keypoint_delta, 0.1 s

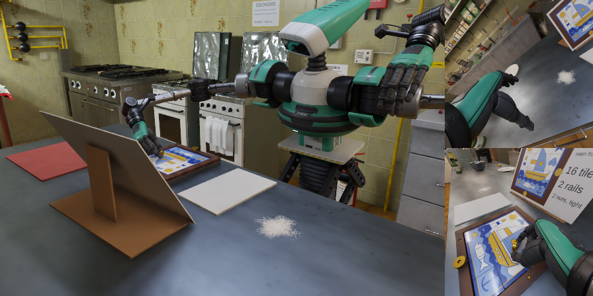R -230 419 1131, 62 78 -4, -8 1 -100, 14, tips 14 27 125, 15 67 127, 7 45 65, -10 42 57, -21 41 52. L 375 161 727, -11 99 -12, 68 16 72, 96, tips 15 12 123, 21 -106 124, 4 -106 125, -13 -107 122, -28 -104 102. Base. Camera 468, 0 34 94, 100 1 0

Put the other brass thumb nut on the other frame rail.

R500500500501500507500500493t500495499i500506499m500500502r500499502l500499502 L500500500 B500500500
